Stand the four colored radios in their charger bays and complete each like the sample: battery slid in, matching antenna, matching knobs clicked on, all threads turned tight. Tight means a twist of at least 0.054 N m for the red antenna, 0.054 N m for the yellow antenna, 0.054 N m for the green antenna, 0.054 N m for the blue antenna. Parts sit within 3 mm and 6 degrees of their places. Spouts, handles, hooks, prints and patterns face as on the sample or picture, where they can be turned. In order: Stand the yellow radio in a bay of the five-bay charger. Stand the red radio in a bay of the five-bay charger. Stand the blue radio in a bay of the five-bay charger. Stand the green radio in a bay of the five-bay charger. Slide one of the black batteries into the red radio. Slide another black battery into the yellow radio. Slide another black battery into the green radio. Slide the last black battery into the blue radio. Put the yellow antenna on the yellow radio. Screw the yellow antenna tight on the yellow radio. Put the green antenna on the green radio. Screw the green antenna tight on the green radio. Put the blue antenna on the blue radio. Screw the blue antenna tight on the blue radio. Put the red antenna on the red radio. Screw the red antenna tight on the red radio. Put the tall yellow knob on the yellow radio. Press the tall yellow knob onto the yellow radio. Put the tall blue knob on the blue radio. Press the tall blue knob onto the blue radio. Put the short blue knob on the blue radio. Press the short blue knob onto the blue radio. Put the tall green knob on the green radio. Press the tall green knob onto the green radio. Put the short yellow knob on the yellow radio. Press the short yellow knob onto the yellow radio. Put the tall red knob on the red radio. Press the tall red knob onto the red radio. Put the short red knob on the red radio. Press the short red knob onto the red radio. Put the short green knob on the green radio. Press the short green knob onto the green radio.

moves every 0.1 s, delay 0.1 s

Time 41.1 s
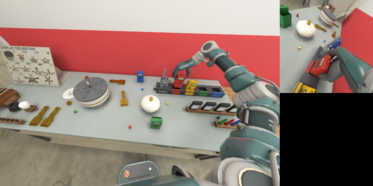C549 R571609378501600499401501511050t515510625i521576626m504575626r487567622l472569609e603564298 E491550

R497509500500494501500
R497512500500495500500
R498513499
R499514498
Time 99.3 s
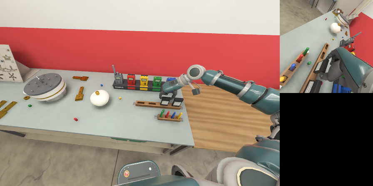C549 R543618340500600500400500508033t515513625i515578626m507544574r490540565l478539559e618560278 E491550

Rt501523496i502477495m500500497r500500497l501501497
Rm500500497r500500497
R499497499m500500497l500500498
R499487499m500500497r500501497l500500498
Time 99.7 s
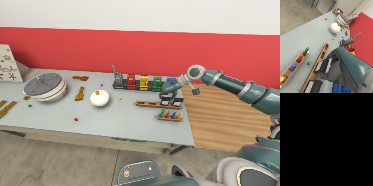C549 R543618340500600500400500508031t515514624i514577625m507544569r490540561l479540555e618560278 E491550

R499475499500501500500
R499465502m500500497r500501497l500501498
R497458508
R495454523m500500497r500501498l500501498
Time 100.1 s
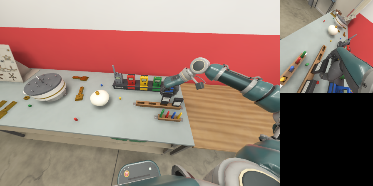C549 R543607341500600500400500509031t515514624i514577625m507544565r490541558l478541553e618558278 E491550

R492454538e481492534
R490459550500500501500e474491541
R489465556e467490545
R489469559
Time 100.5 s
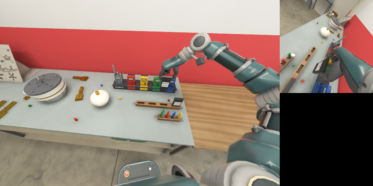C549 R539589358499600500400499509031t515514624i514577625m507544563r490542556l478541551e611555291 E491550

R489472558
R490482554
R491494546501501499500
R495509527
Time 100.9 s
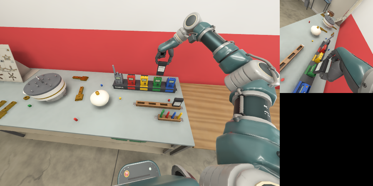C549 R535580382499600499400499509031t515514624i514577625m507544563r490542556l478541551e592551309 E491550

R498517509
R501514500
hold
hold
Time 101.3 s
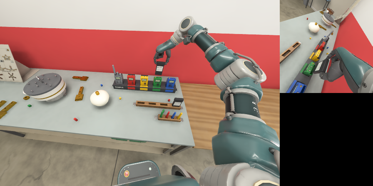C549 R534585387500600500400500509031t515514624i514577625m507544563r490542556l478541551e586552313 E491550

hold
hold
hold
R498502498501498499500
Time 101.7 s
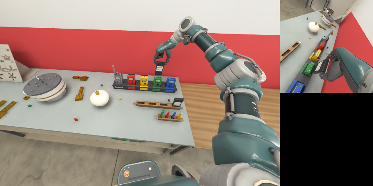C549 R534585387500600500400500509031t515514624i514577625m507544563r490542556l478541551e586552313 E491550

R496506498501497497500
R496511498e498501502
R498514498501499499500t500523496m500501500r499501500e500503501
R500512496
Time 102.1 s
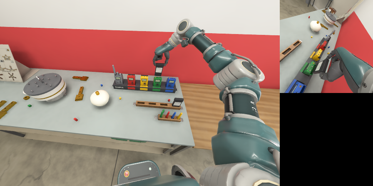C549 R534589387503600501400503507031t515514624i514577625m507544563r490542556l478541551e585553313 E491550

R499510494
R499509495
R499510498
R499510499
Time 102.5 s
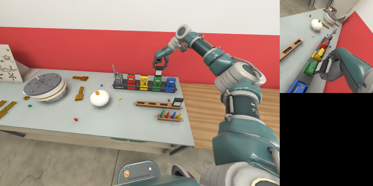C549 R534593386502600502400502506032t514514624i514577625m507545563r489543556l478541551e587555312 E491550

R499509499
R499505499
hold
R499499498
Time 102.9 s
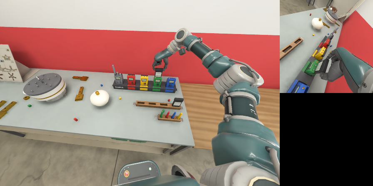C549 R534597386502600502400502506032t514514624i514577625m507545563r489543556l478541551e587557312 E491550

hold
R499500498
R499507499
R499516499
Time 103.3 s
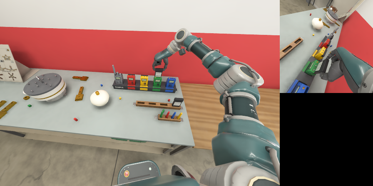C549 R534597386502600502400502506032t514514624i514577625m507545563r489543556l478541551e587557312 E491550

R499522499
R499523499
R499523499
R499522499e497507502
